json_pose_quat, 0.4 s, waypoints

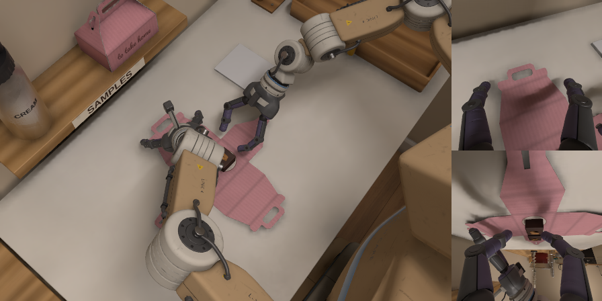R 490 -51 51, 13 66 -74, -98 19 0, 50, tips 0 -33 146, 0 33 147. L 618 24 37, 61 -27 -74, -32 -94 7, 126, tips 0 74 146, 0 -73 147. Base. Camera 185 349 1003, 28 -34 -90, -75 -66 2
{"right": {"position": [0.490, -0.051, 0.051], "rotation": [0.277, -0.595, 0.719, 0.229], "gripper": 0.050, "thumb": [0.000, -0.033, 0.146], "index": [0.000, 0.033, 0.147]}, "left": {"position": [0.618, 0.024, 0.037], "rotation": [0.091, 0.923, -0.141, 0.347], "gripper": 0.126, "thumb": [0.000, 0.074, 0.146], "index": [0.000, -0.073, 0.147]}, "base": [0.000, 0.000, 0.000]}

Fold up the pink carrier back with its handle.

{"right": {"position": [0.489, -0.050, 0.032], "gripper": 0.021, "thumb": [0.000, -0.018, 0.146], "index": [0.000, 0.018, 0.147]}, "left": {"index": [0.000, -0.074, 0.147]}, "base": [0.000, 0.000, -0.001]}
